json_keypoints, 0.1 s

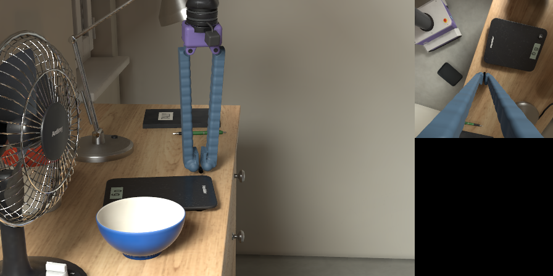R 444 -708 32, -6 -10 -99, 86 -52 1, 5. Camera 1371 399 539, -62 -72 -30, -76 65 -1
{"arm": {"points": [450.6, -695.5, 150.8, 433.4, -701.7, 31.6, 454.4, -714.4, 31.7]}}

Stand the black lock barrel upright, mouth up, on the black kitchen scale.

{"arm": {"points": [449.0, -697.7, 148.3, 433.0, -706.6, 29.2, 452.3, -716.5, 29.3]}}
